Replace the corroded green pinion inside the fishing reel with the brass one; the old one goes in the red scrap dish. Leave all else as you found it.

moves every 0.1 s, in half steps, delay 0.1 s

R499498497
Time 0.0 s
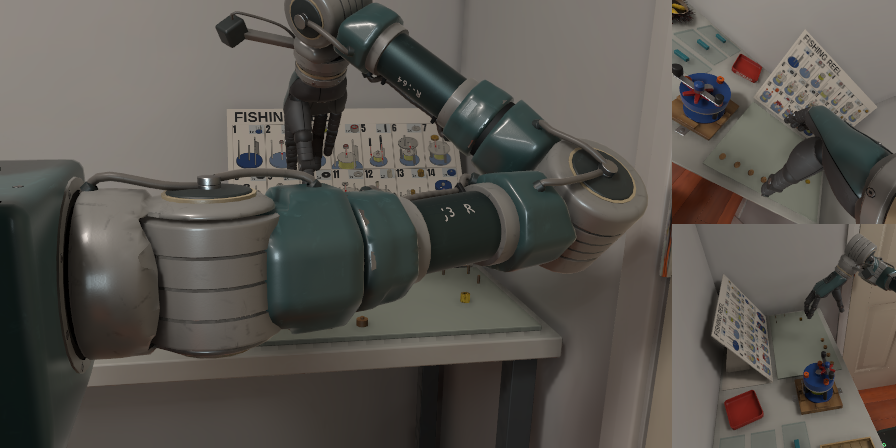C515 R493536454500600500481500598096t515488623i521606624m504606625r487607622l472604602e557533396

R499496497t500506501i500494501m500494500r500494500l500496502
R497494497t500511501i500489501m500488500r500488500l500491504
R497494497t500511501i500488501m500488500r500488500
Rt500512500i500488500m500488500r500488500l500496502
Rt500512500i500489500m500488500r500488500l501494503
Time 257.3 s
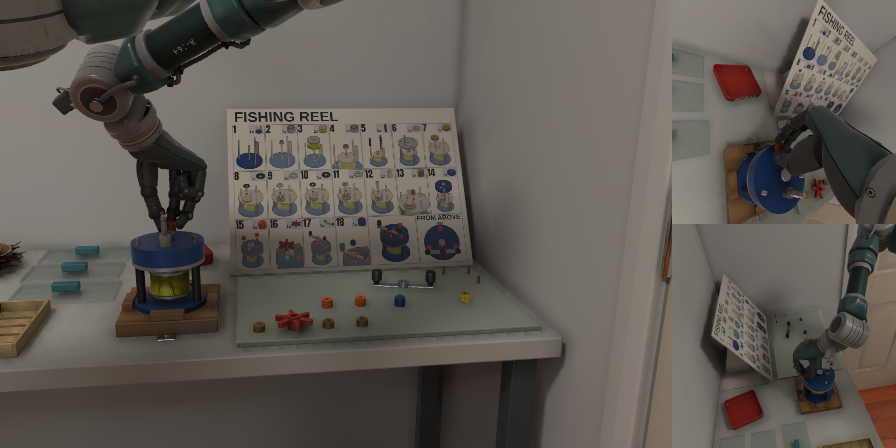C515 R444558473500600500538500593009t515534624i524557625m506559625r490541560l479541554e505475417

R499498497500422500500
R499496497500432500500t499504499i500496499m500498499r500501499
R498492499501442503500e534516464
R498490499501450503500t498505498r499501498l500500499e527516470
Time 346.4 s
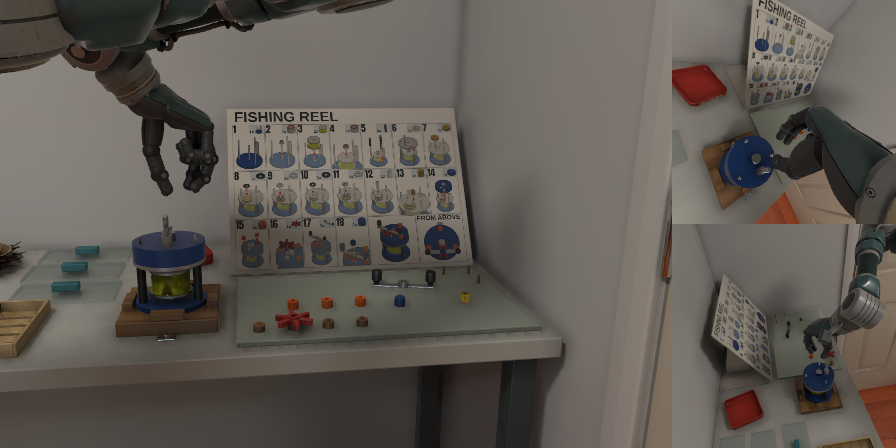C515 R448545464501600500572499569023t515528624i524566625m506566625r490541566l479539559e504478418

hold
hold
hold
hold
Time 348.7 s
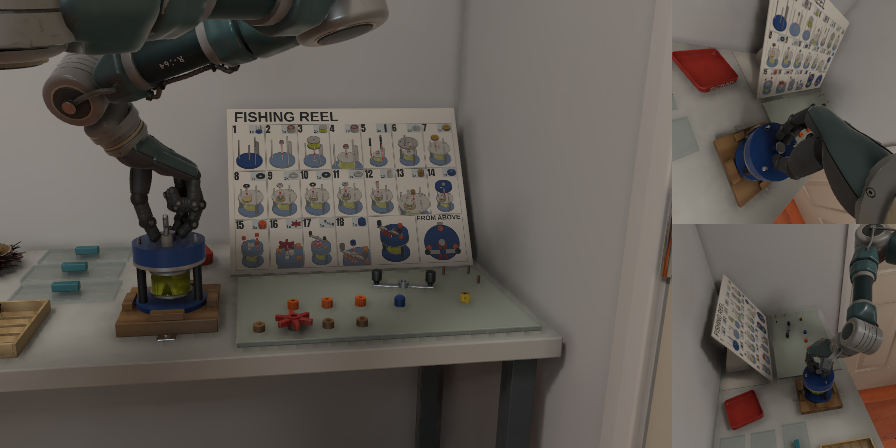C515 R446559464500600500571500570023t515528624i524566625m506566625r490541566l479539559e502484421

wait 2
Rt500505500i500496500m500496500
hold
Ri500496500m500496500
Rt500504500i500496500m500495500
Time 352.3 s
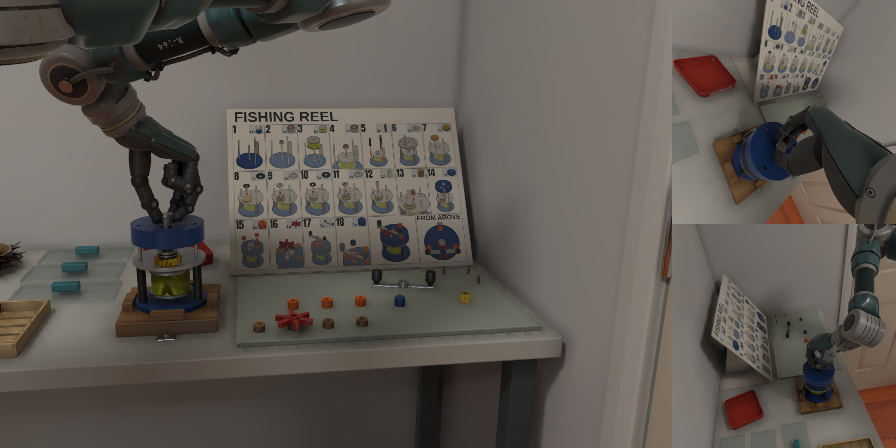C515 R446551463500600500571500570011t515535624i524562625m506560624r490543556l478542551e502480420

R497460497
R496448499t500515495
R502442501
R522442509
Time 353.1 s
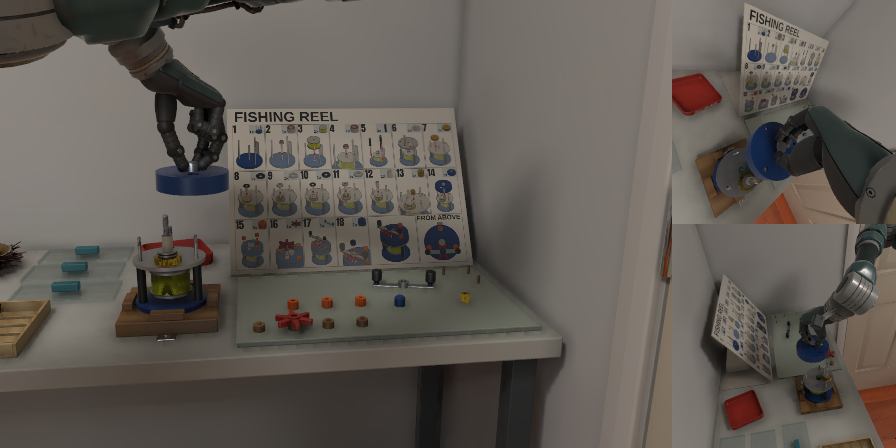C515 R459535470500600500571500570011t514535624i524561625m506561624r490543556l478542551e512476410

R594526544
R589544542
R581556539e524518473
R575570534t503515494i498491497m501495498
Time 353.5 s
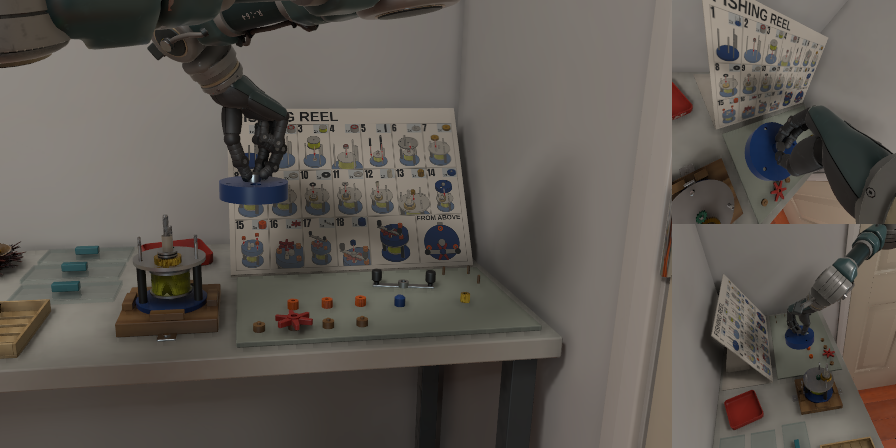C515 R478544479500600499571500570000t513542622i523557623m505556623r490543556l478542551e518480404

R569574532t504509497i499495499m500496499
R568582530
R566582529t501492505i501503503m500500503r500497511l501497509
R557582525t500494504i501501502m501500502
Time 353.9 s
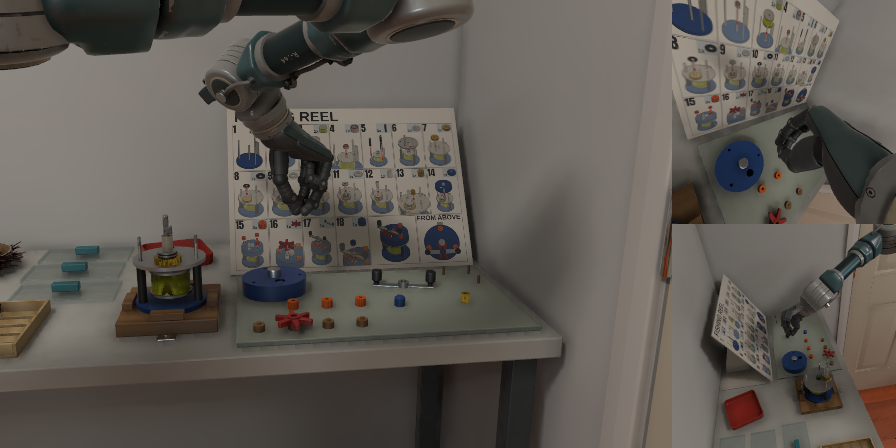C515 R493560486500600499571500570000t515544622i523556624m506555624r490542558l479540553e519485403

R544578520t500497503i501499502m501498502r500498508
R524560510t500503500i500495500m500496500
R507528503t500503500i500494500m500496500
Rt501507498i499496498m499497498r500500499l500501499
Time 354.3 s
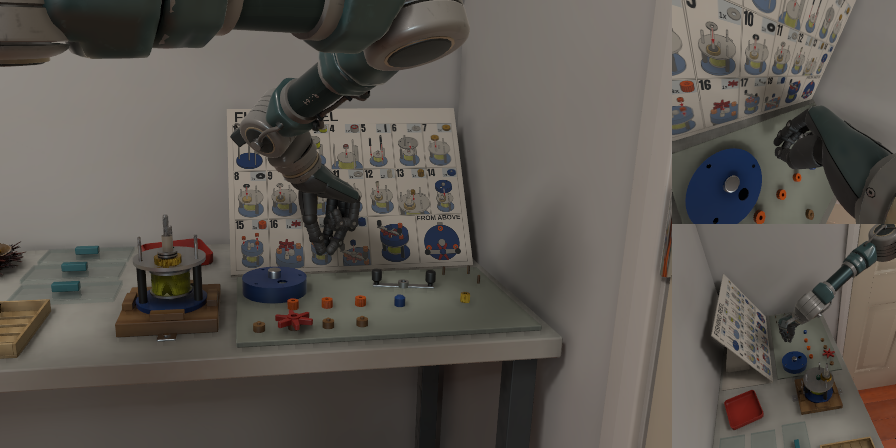C515 R499572489501600500571500570000t515542624i524553626m506552625r490540566l479538560e518489404

R497498497t501514495i498494497m499494497r500500497l500500498
Rt501514495i498494497m499494497l501500497
R497496497t501508498i499496499m500496499r500500498l501500498
R484482491t501502499i500499499m500500499
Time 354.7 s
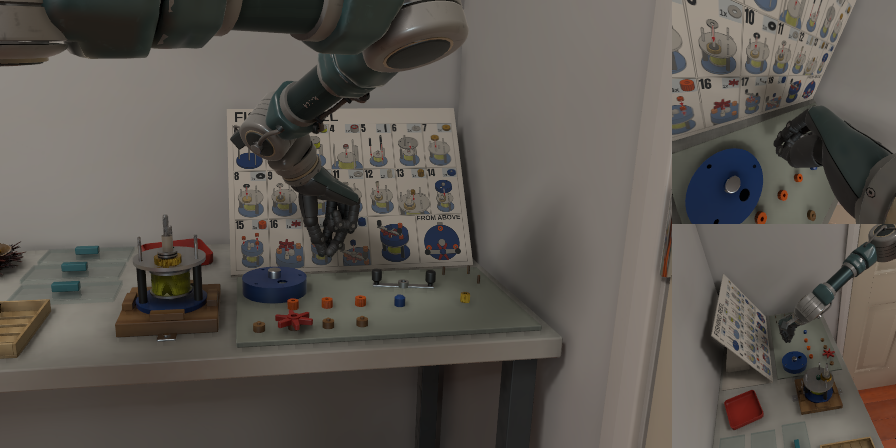C515 R499572489501600500571500570000t515545624i523552625m506551625r490540563l479539557e518489404

R468464483t500494500i500505500m501506500r500500502l500500501
R450446475502508501500t500488500i501509500m500510500l500500502
R437432468500520500500
R430426465500544500500i500505500r500500501l500500502
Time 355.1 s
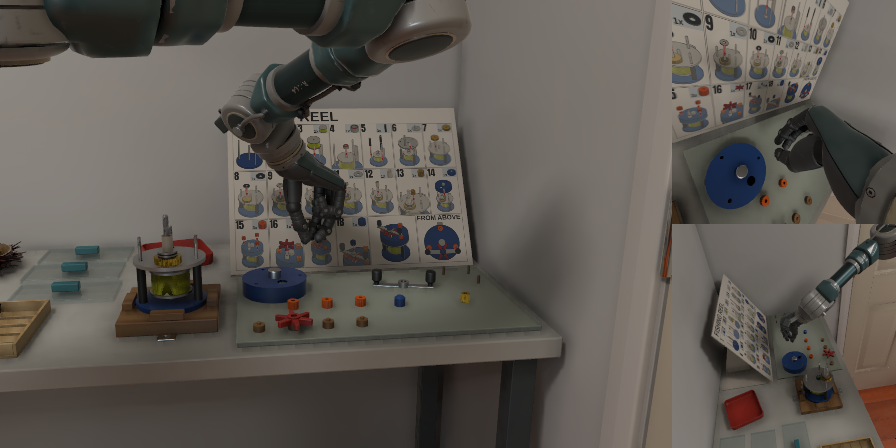C515 R490563485500600501576499565011t515535624i524560625m506560625r490540565l479539559e518487404

R426424464500564500500
R422430462500580500500
R419436461497588501500e427472568
R414446457497594501500e414456569
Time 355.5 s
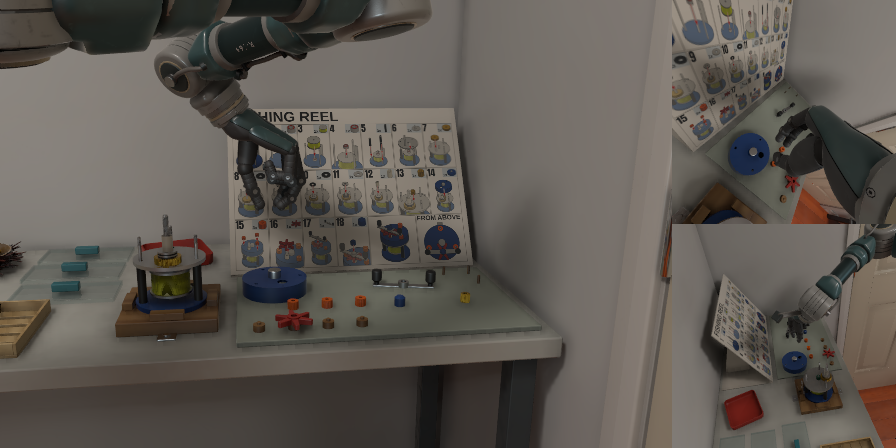C515 R475549478500600501598500520014t515532624i524562625m506562625r490540566l479539560e508482415

R408456454498594499500e409440560
R405472451501592498500e407450553
R404486450500588500500e417474544
R407498452500578500500
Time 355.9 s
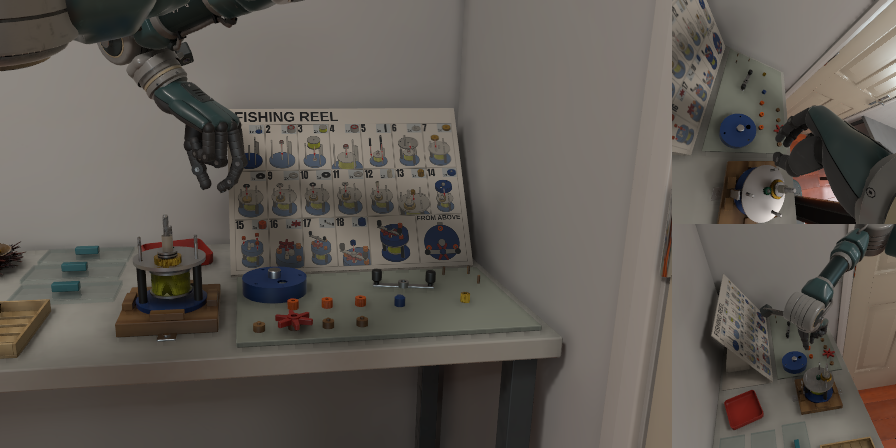C515 R456543469500600501591500459015t515532624i524562625m506562625r490540566l479539560e491473426

R420504459499570502500
R448506473499584502500
R477506487499606502500
R495506496499620502500
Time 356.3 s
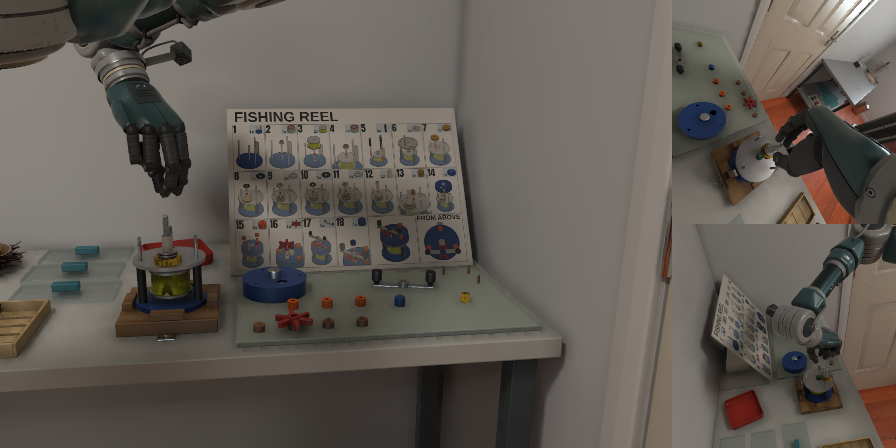C515 R445543463500600501552500415015t515532624i524562625m506562625r490540566l479539560e485476429

R501506498499624502500e536518485
R499506497501624503500
R497504497502622501500
R497504497502622501500
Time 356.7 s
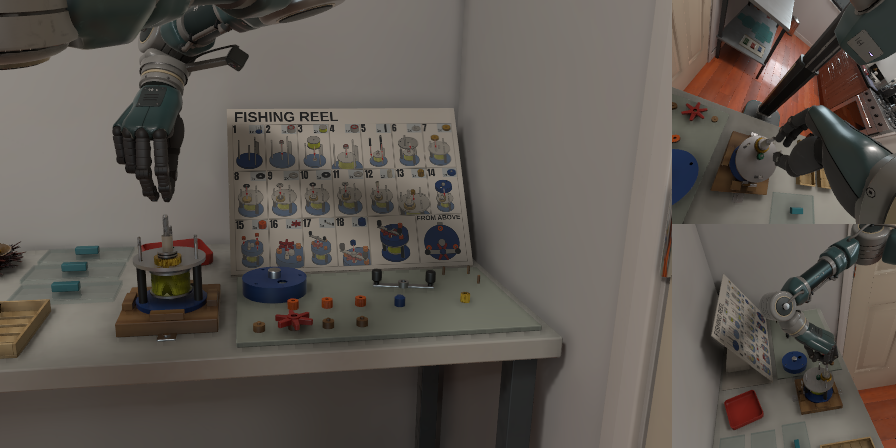C515 R445545463501600500470501405015t515532624i524562625m506562625r490540566l479539560e495479425

R496504499501622503500
R498506499501622503500e583502434
R498504499501622503500
R499504497502622501500
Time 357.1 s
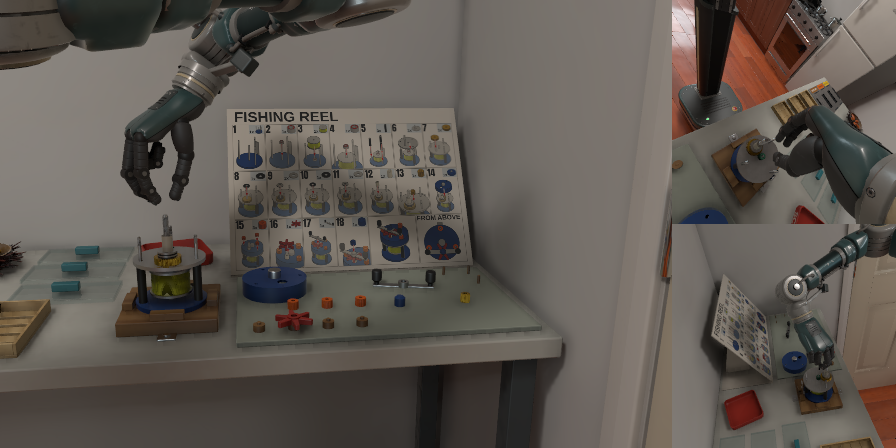C515 R445546464501600500409501459015t515532624i524562625m506562625r490540566l479539560e511480412

R499504497502616501500
R496502499501576503500
hold
R496500500502506501500
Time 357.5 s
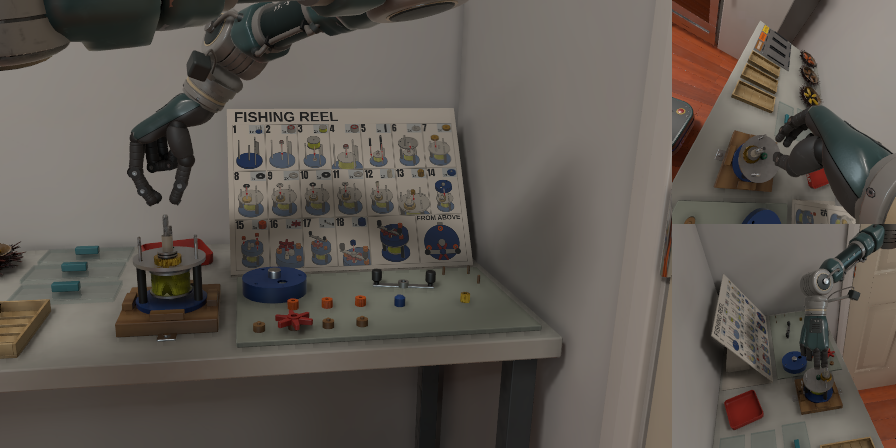C515 R445546463500600500401500512015t515532624i524562625m506562625r490540566l479539560e519480402

hold
hold
hold
hold
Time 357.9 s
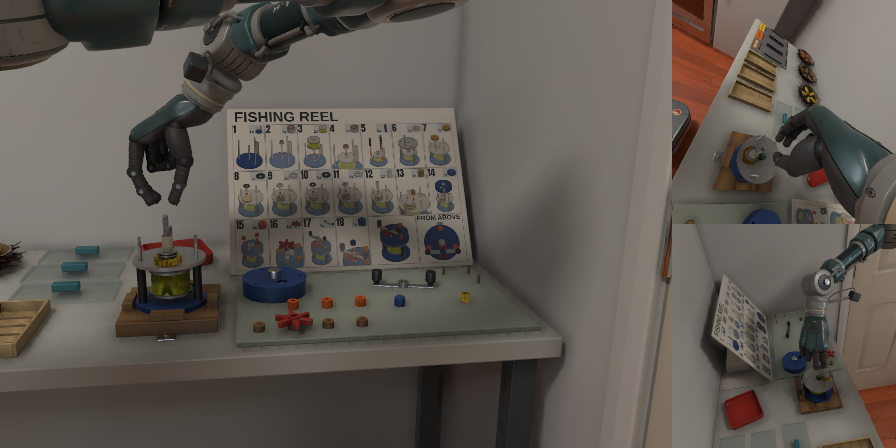C515 R445546464500600500401500513015t515532624i524562625m506562625r490540566l479539560e519480402

hold
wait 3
R502520501
R506544502
R504562501
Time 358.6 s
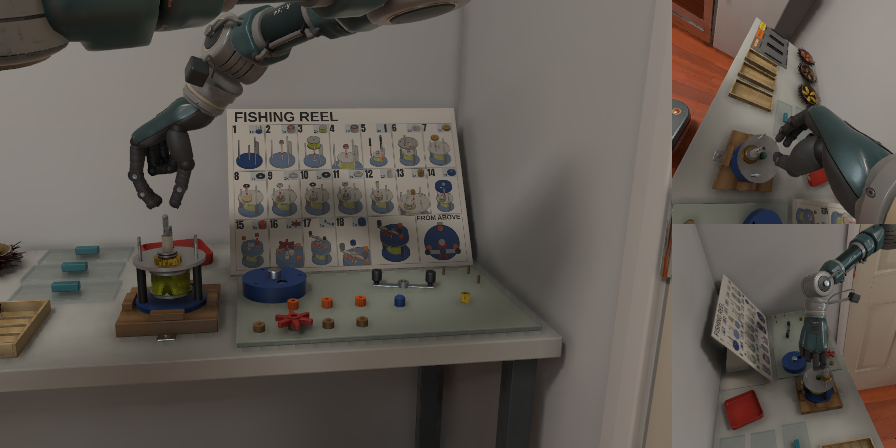C515 R446550464500600500401500513015t515532624i524562625m506562625r490540566l479539560e519481403

R500562500e490516515
R497552497
R497536497
R499526497
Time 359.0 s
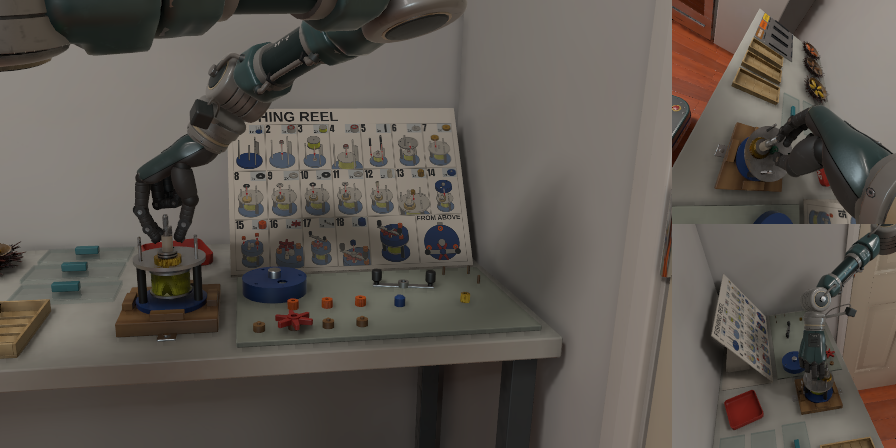C515 R446561464500600500401500513015t515532624i524562625m506562625r490540566l479539560e518484405

R499522497
hold
R499504497
hold
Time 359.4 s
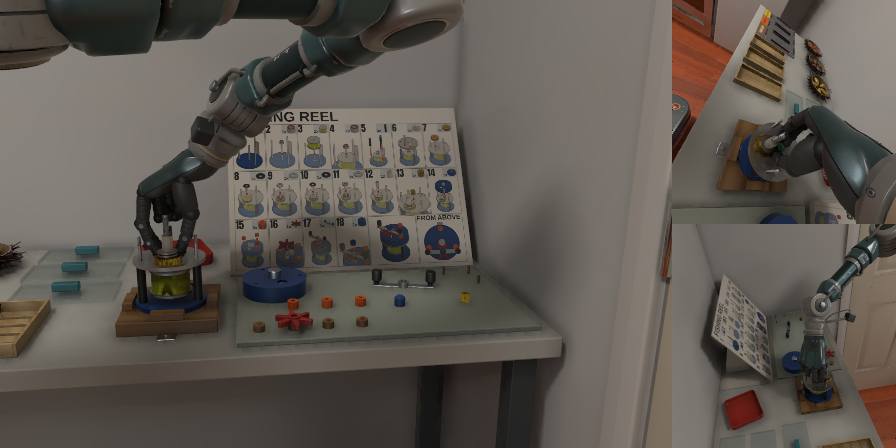C515 R446564464500600500401500513015t515532624i524562625m506562625r490540566l479539560e517485405

hold
Rt500505500i500496500m500495500
hold
Ri500496500m500495500
Rt500499500i500499500m500495500
Ri500501500m500495500
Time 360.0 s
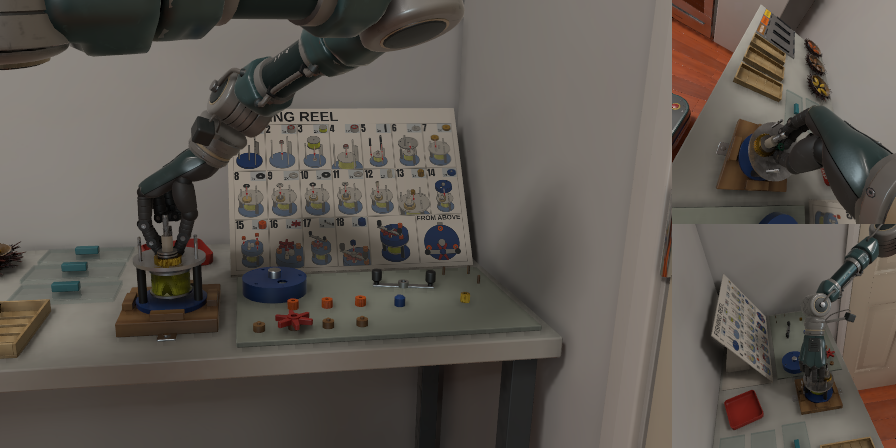C515 R446564464500600500401500513007t515535624i524559626m506557626r490540566l479539560e517485405

Rt500504499i500498499m500499499l500500499
Rt500507498i499496499m500499498r500501498l500500498
Rt500505499i499497500r500500497l501500497
Rr500500497
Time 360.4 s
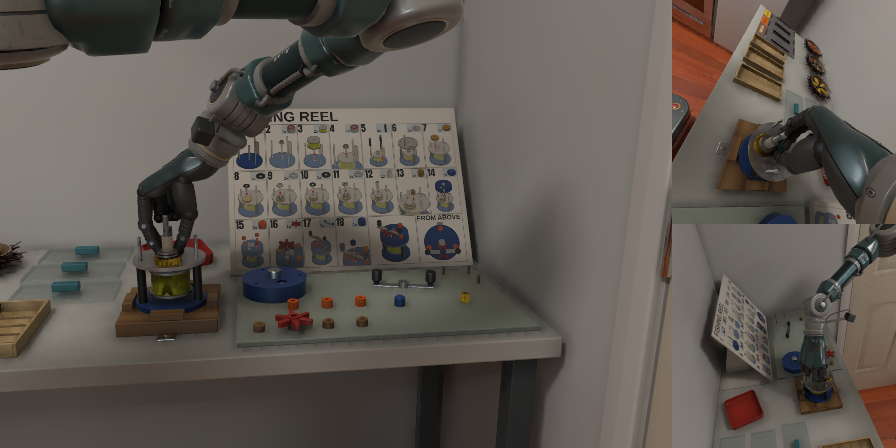C515 R446564464500600500401500513006t515536624i524558626m506556625r490540564l479539558e517485405

Rt501505499i500497499m500497499r500500497l500501498
Rl500501498
Rr500501498l500501498
Ri499497499m500498499r499501498l500501498
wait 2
R497494497
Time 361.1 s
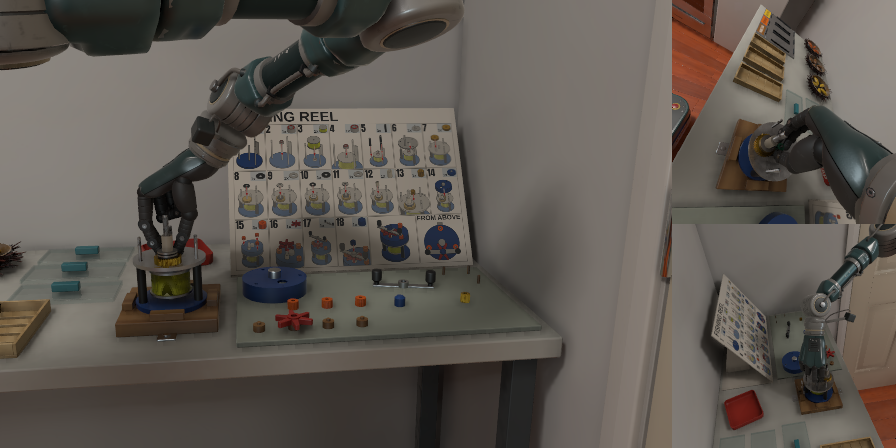C515 R446564464500600500401500513006t515536624i524558625m506556625r490541560l478541554e517485405

R497488497
R497484497
R498480499t500506498r500501499l500500499
R498480499t500507498i499496499r500501498
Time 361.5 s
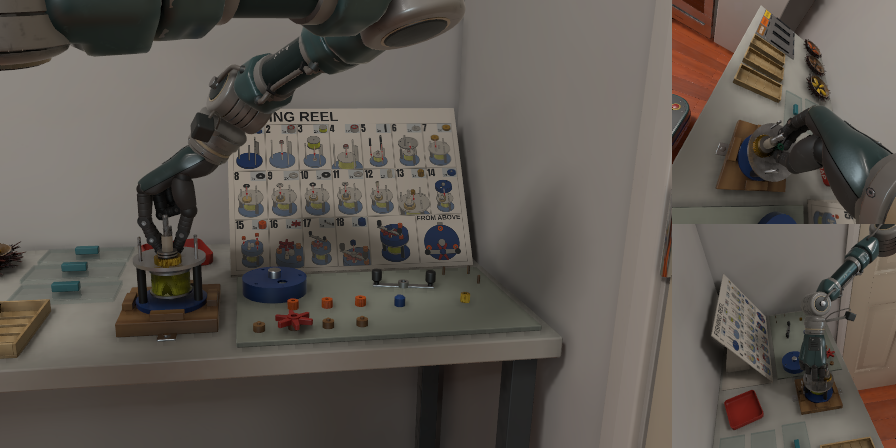C515 R446563464500600500401500513006t515536624i524558625m506556625r490541560l478541554e518484405

R499476497t500508498m500497499l500500499
R499464497i499495498r500501498l500501498
R499450497
R497438497
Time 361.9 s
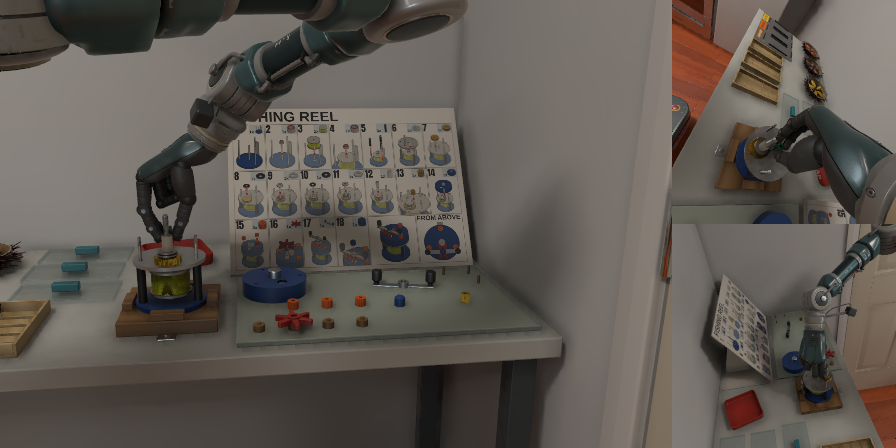C515 R446557464500600500401500513005t515537624i524558625m506556625r490542557l478541552e519482403

R497432497500490500500
R498452499498452499500
R498480499499410497500e450496560
R496496500498386499500
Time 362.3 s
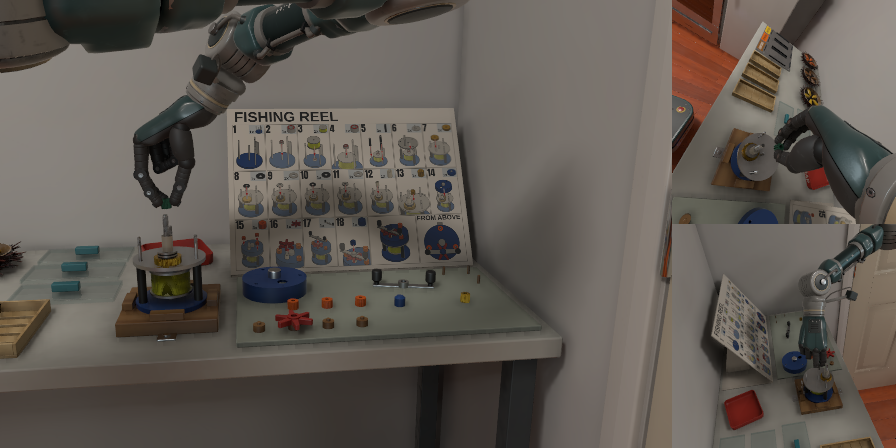C515 R447546464500600500400500492005t515537624i524558625m506556625r490543557l478542551e515480408

R496496499500380500500
R498498495500380500500
R500496496498380499500
R499496497498380499500e415494556
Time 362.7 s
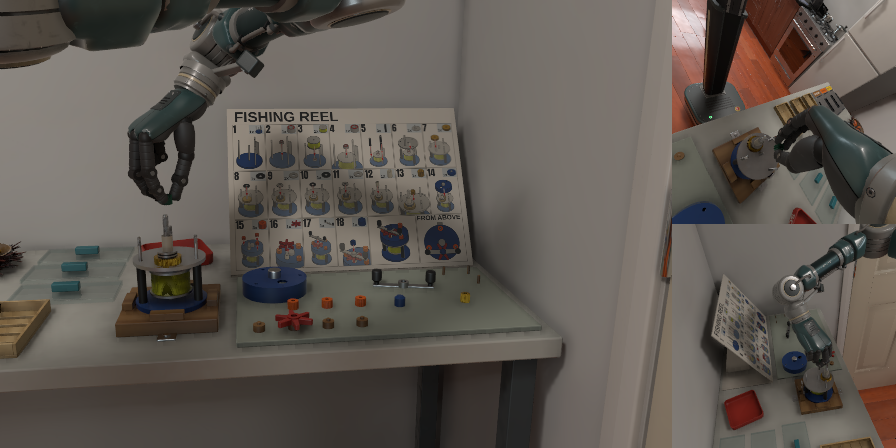C515 R446546464499600501438500421005t515537624i524558625m506556625r490543557l478542551e500481422

R499498497499380497500
R499496497501378498500
R499496497501378498500e443472524
R499496497499380497500e453462515
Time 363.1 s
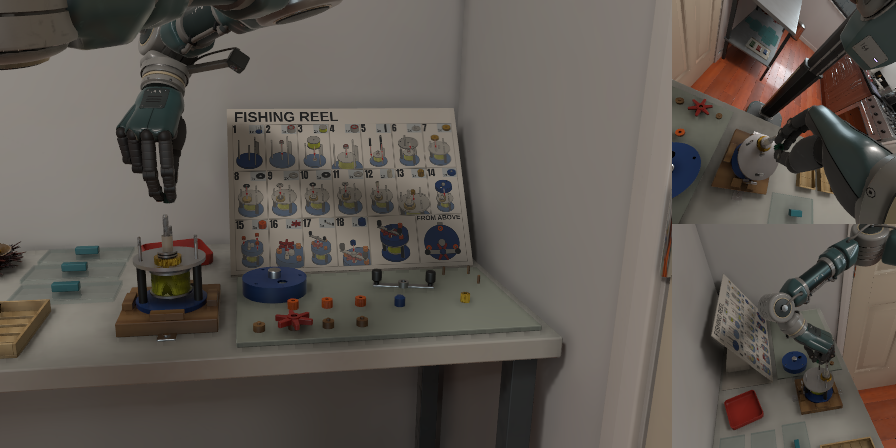C515 R446545465499600500518501402005t515537624i524558625m506556625r490543557l478542551e487477429

R499496497499380497500t501508497m500498499r500501499
R499498497499380497500
R499498497501380498500e506474491
R500498496500382500500
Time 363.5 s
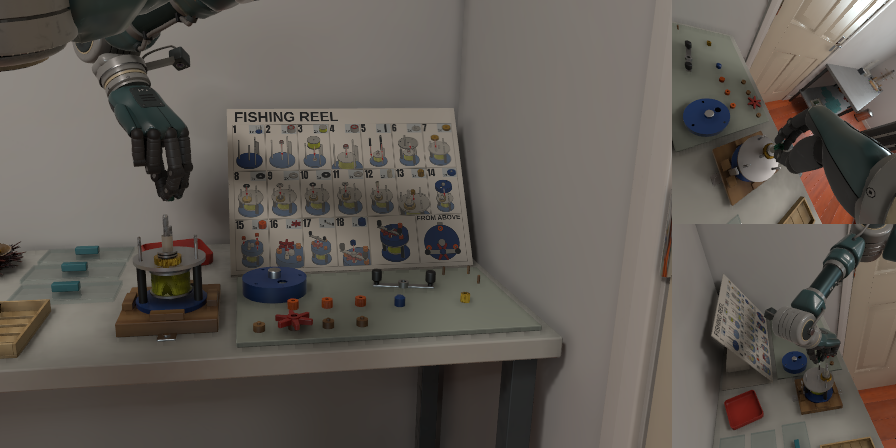C515 R446545465500600500585500448005t515537624i524558625m506556625r490543556l478542551e484471429

R497496503498384499500
R488498534498390499500e519480486
R477500568500396500500e511494494
R470502589500396500500e516504493
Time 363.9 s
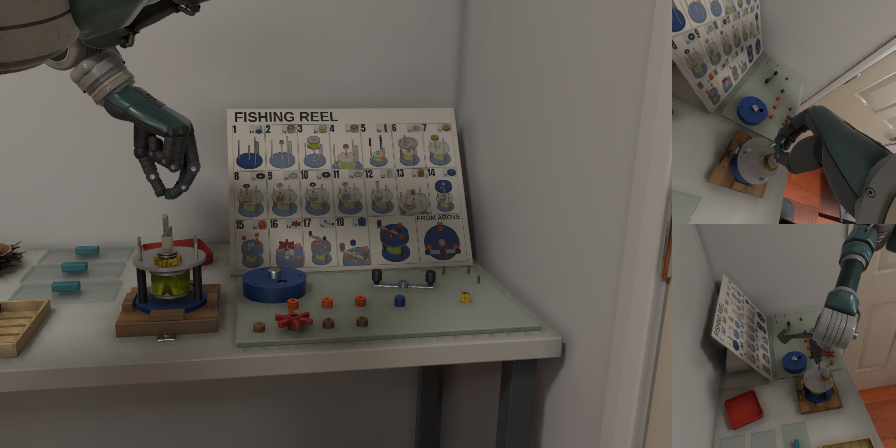C515 R445544469500600500597500525005t515537624i524558625m506556625r490543556l478542551e488467426

R471506594500392500500
R472514596500400500500
R471522598502416501500
R470536600502450501500
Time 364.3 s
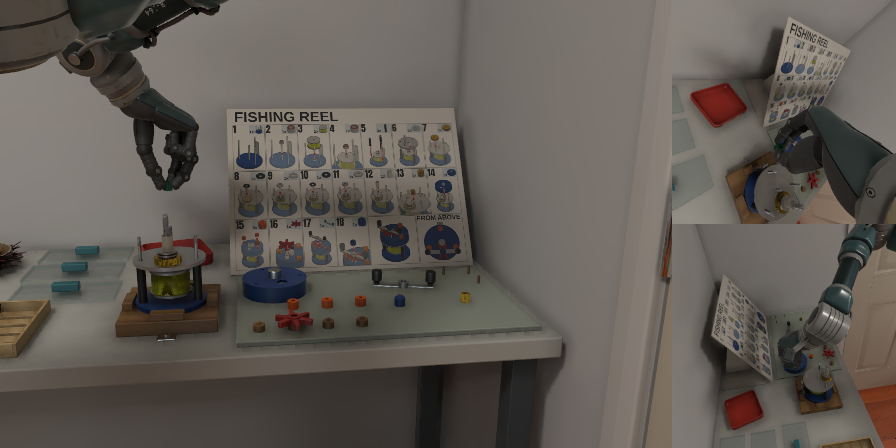C515 R440546488501600499558501582005t515537624i524558625m506556625r490543556l478542551e491470425

R470548602
R469558598
R471564594
R472566590504502501500
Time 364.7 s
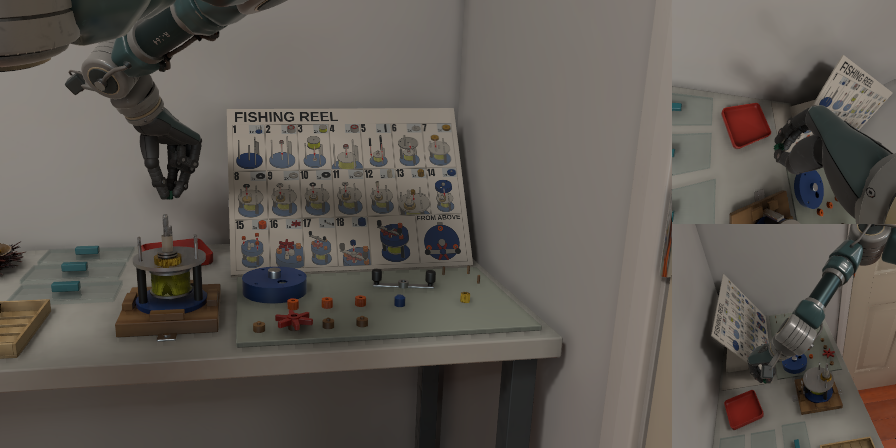C515 R434557509501600499544501590005t515537624i524558625m506556625r490543556l478542551e477479433

R475568585
R480570565
R487566544
R492544520
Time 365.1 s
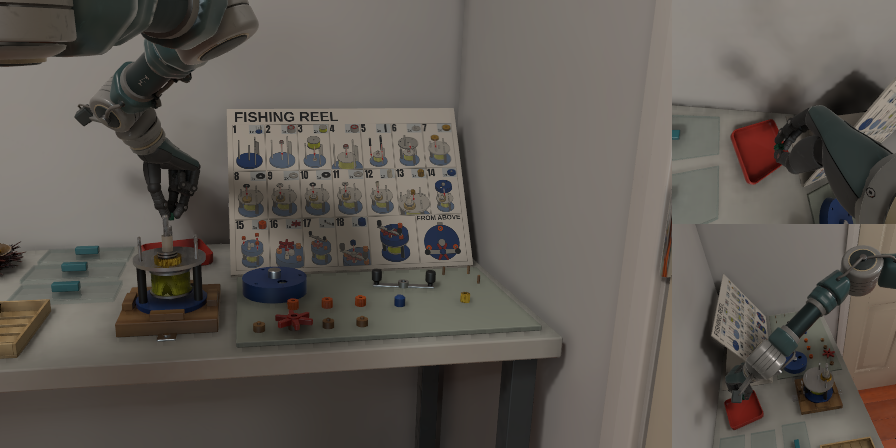C515 R430571525501600499544500590005t515537624i524558625m506556625r490543556l478542551e462493437

hold
hold
R500498496502500501500
hold
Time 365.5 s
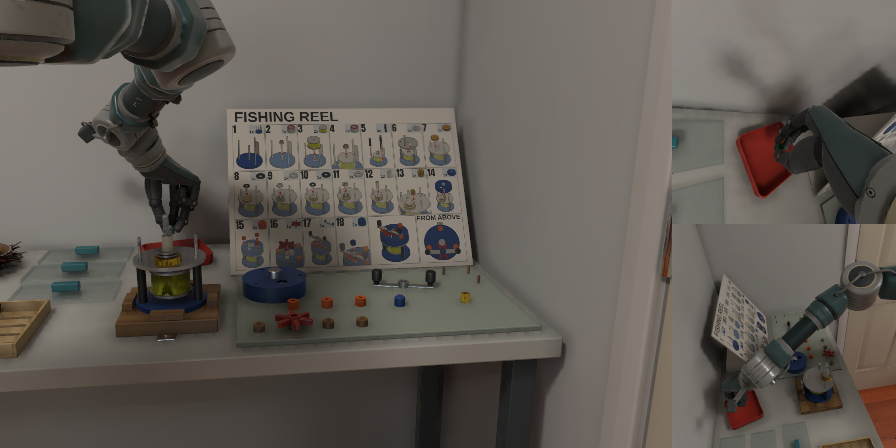C515 R430575526500600500545500589005t515537624i524558625m506556625r490543556l478542551e460495437

hold
hold
R494516493
R489534491
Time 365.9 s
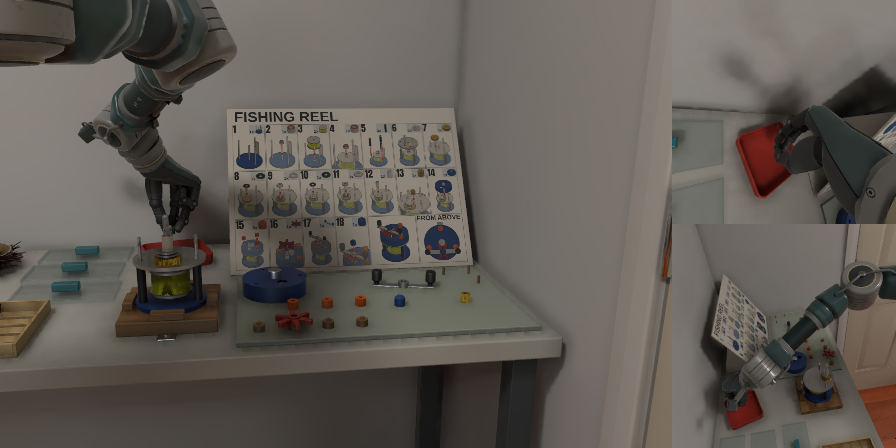C515 R430575526500600500545499589005t515537624i524558625m506556625r490543556l478542551e460496437

R487546490
R490540492
R496530494
R497520497
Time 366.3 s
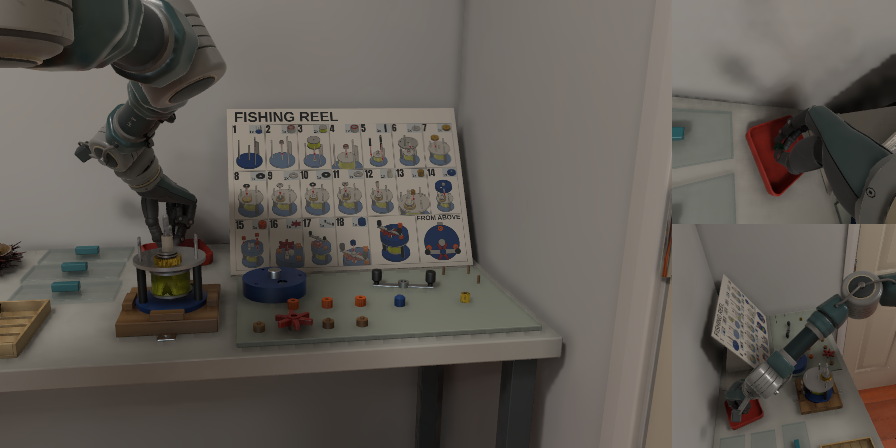C515 R428584525500600500545500589005t515537624i524558625m506556625r490543556l478542551e456501437

hold
R500502496t502507498i499495498
hold
hold
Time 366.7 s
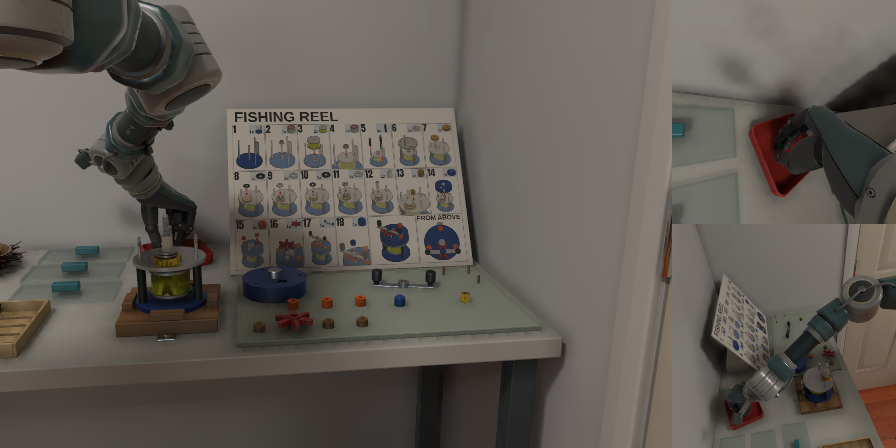C515 R428586525500600500545500589005t515537624i524558625m506556625r490543556l478542551e456502437

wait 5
R500498496
hold
hold
hold
hold
R498500495
hold
hold
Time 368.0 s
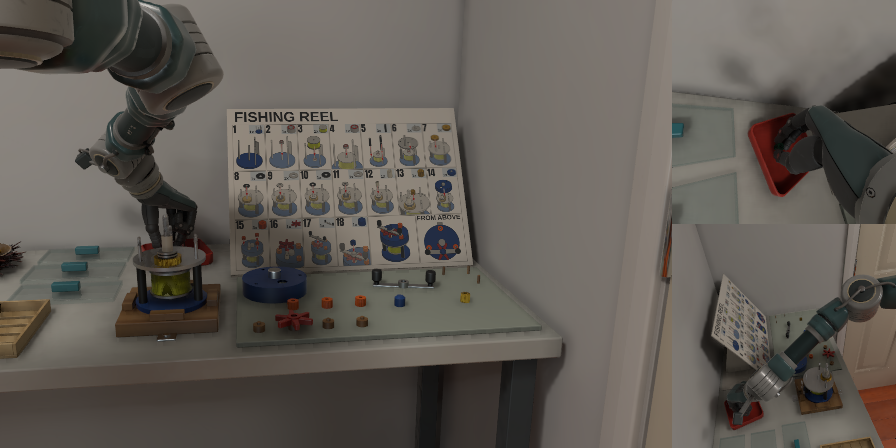C515 R428586525500600500545500589005t516537624i524558625m506556625r490543556l478542551e456502437

R499498497
hold
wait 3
Rt500504499i500497499m500499499
Rt501500500i500499500m500499500
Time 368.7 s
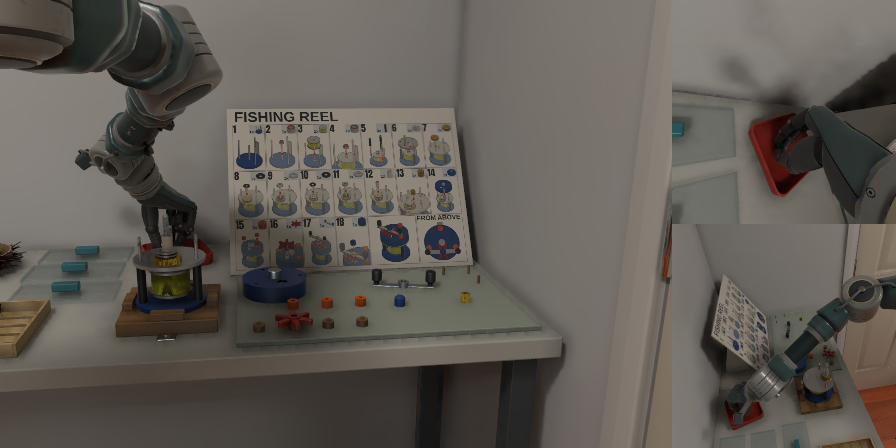C515 R428586525500600500545500589005t515537624i524558625m506556625r490543556l478542551e456502437

Rt500499500i500501500m500501500
Rt500499500i500502500m500502500
Rt500498500i500503500m500503500
hold
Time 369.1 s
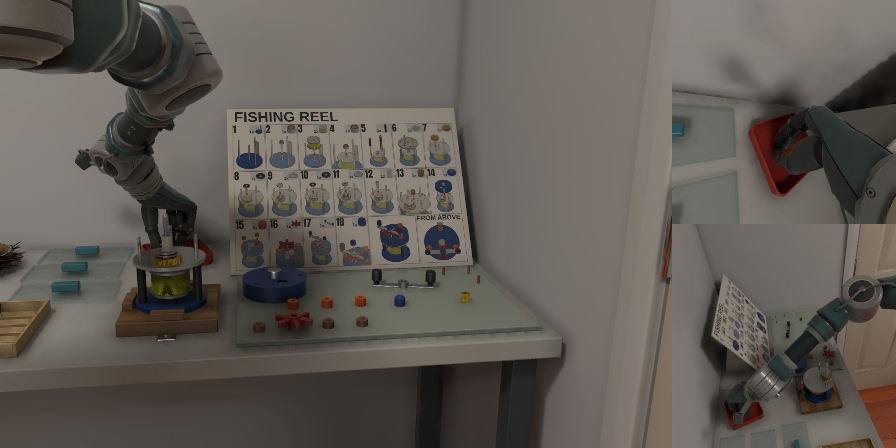C515 R428586525500600500545500589010t516535624i524560625m506558625r490543556l478542551e456502437

Rm500503500r500499501l500500501
Rt500499500i499500500r500498503l501498503
Rm500502500r500497504l500499503
Rr500498506l501498505
Rr500500504l500500503
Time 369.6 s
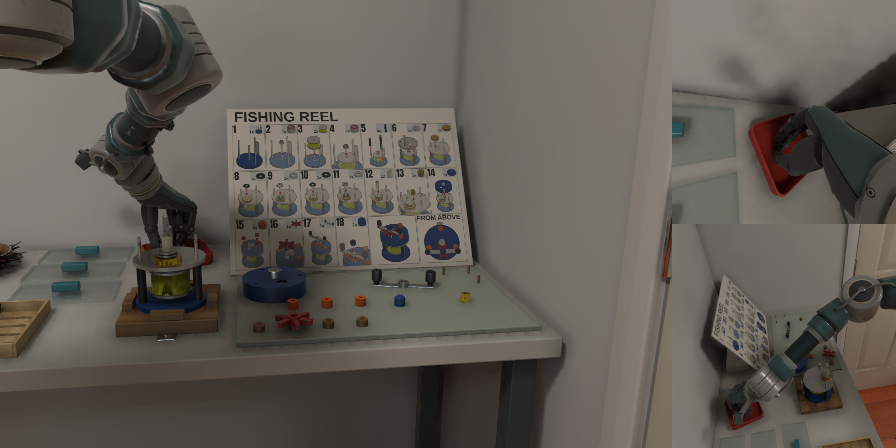C515 R428586525500600500545500589013t516533624i523561625m506561625r490541560l478540554e456502437

Rr500500504l500500503
Rl500500502
Rt499499500r500500502
Rr500500502l501500501
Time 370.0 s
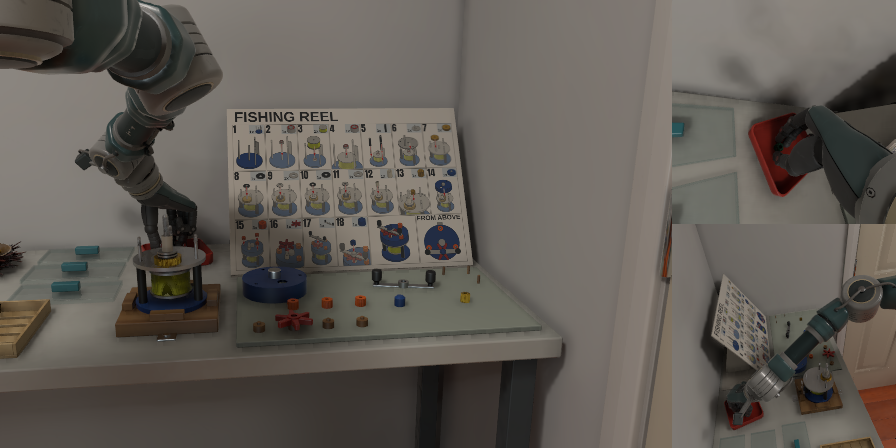C515 R428586525500600500545500589014t515533624i523561625m506561625r490540565l478540558e456502437

R500492496i500501500l501500501
R500480496
R501462492500502500500
R503444486
R511428468500502500500
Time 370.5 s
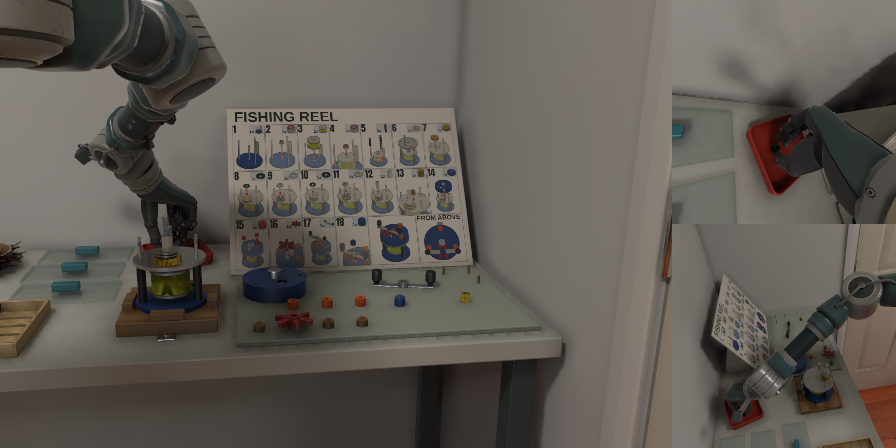C515 R428582525500600500545500589015t515532624i523562625m506561625r490540566l479540559e458500437

R524420445500504500500
R536424422498506499500e585422482
R541434409497506501500e588426473
R548448403497506501500
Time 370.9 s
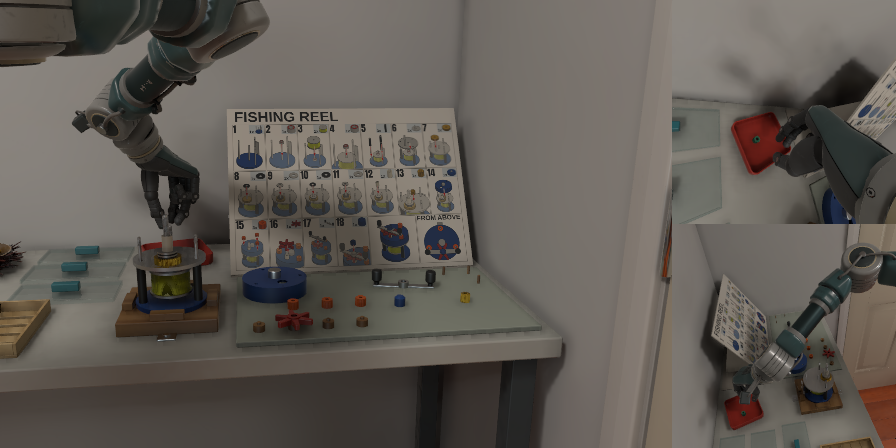C515 R433566513500600501548499588015t515532624i523562625m506561625r490540566l479540559e476482433

R560456405498506499500
R574468413498506499500
R585476422498506499500
R595486430497506501500e602510435
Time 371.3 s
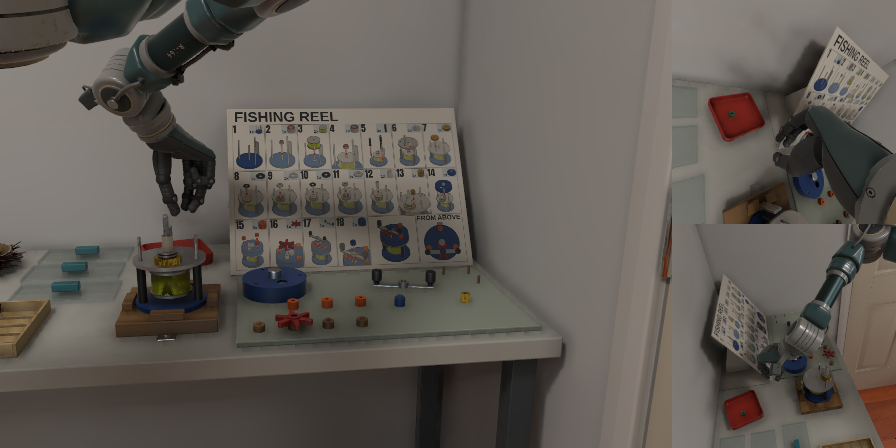C515 R446557496500600501551499586015t515532624i523562625m506561625r490540566l479540559e495475424

R600492439498506499500e600520428
R607496448498506499500
R607500459500506500500
R609508471500506500500
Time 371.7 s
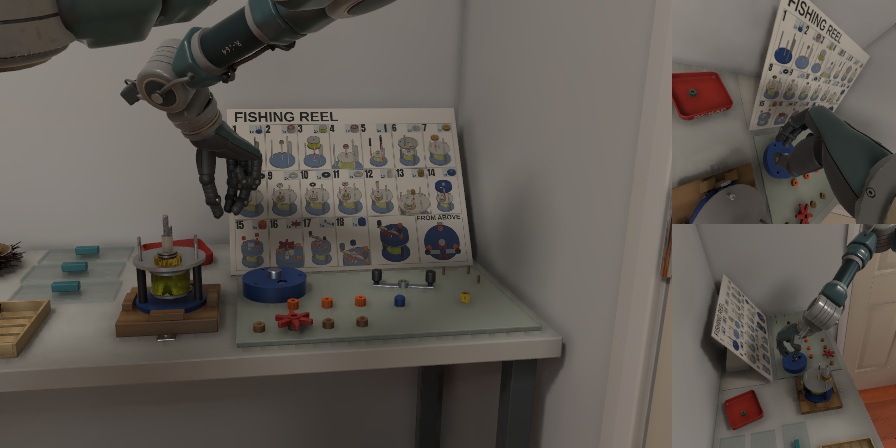C515 R467556484500600500555500584015t515532624i523562625m506561625r490540566l479540559e514478408

R611514480500506500500e562534426
R614518485498506499500e551534432
R615518488500506500500e544526434
R615516488500506500500e535518439
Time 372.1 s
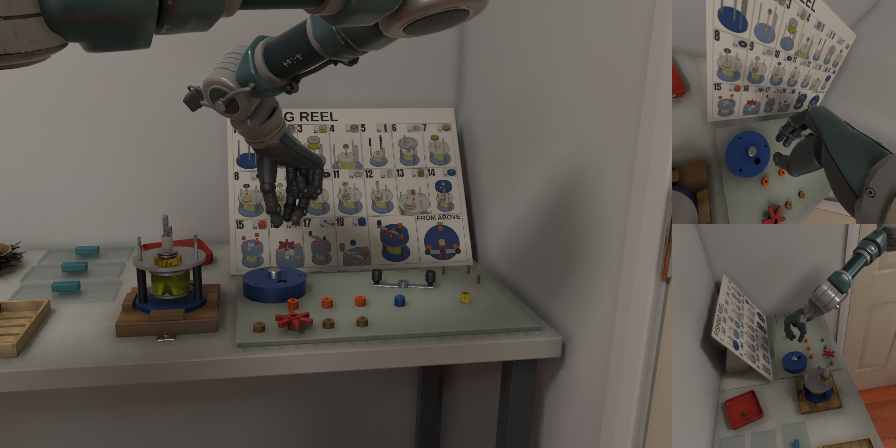C515 R491559480500600500558500581015t515532624i523562625m506561625r490540566l479540559e525484394

R615516488501506498500e529514445
R615518488501506498500
R614518490500506500500
R615518488500506500500
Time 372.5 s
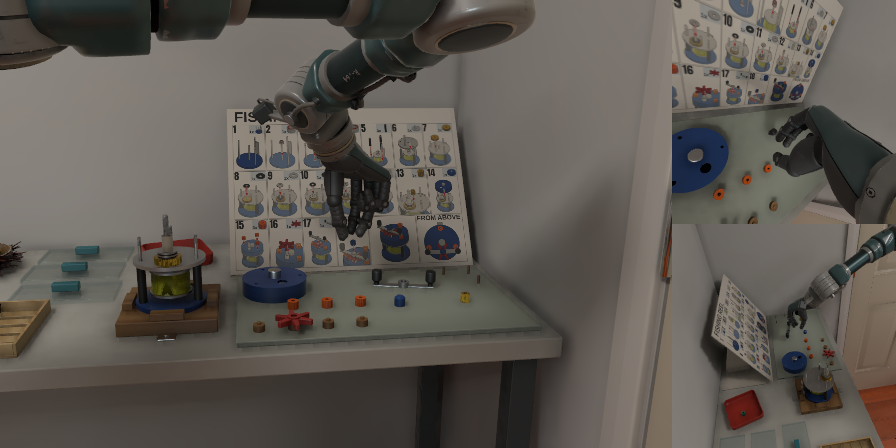C515 R515562478500600500561500579015t515532624i523562625m506561625r490540566l479540559e530487384

R612516489500506500500
R612520489503506499500
R610526488503506499500
R595540489
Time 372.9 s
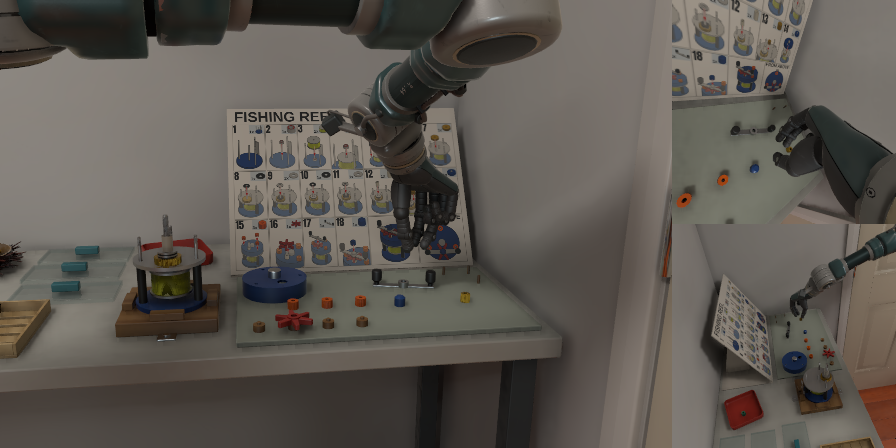C515 R538567476500600500565500576015t515532624i523562625m506561625r490540566l479540559e532489379

R563554493500504500500
R532552496
R510528497
R501504496501500498500
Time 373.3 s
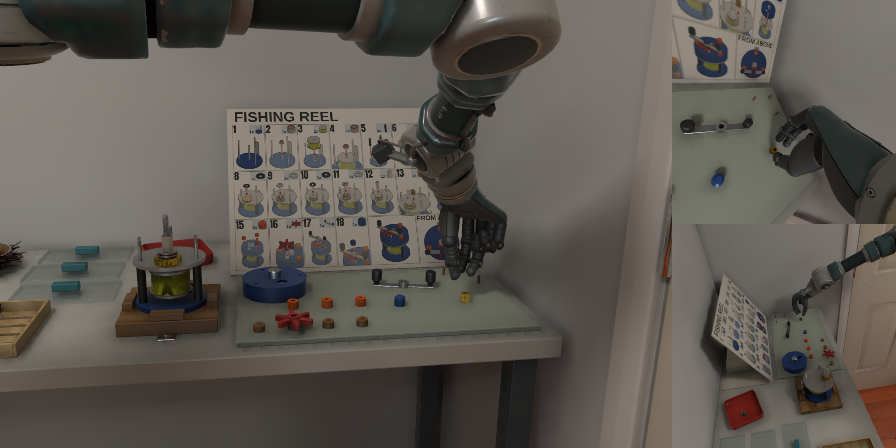C515 R550577475499600500566501575015t515532624i523562625m506561625r490540566l479540559e531490382

R497496497
hold
hold
hold
